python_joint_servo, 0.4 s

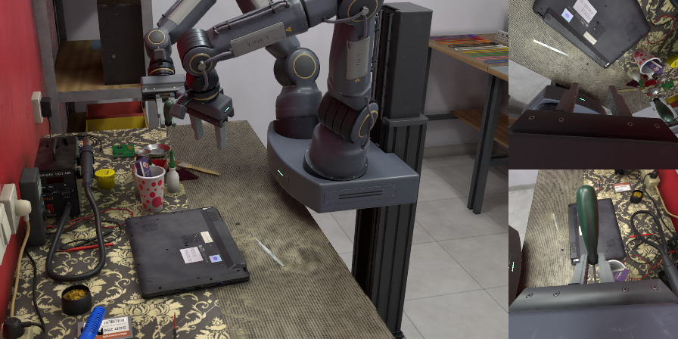R joints -6 33 8 101 29 45 -97, 461 15 239, 0 71 -71, 100 0 -1, 17. L joints 34 15 31 97 -7 79 41, 394 252 278, -15 -35 -92, 67 -72 17, 50. Torso joints 498. Base. Camera 588 1452 747, -22 -89 -41, -97 23 1
right.servo_j([-0.108, 0.568, 0.147, 1.755, 0.500, 0.787, -1.690])
right.gripper.move(0.017)
left.servo_j([0.594, 0.260, 0.532, 1.697, -0.127, 1.372, 0.717])
left.gripper.move(0.050)
torso.move(0.498)
base.move(0.000, 0.000, 0.000)

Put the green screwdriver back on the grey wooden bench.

right.gripper.move(0.000)
left.servo_j([0.741, 0.119, 0.485, 1.861, -0.349, 1.200, 0.103])
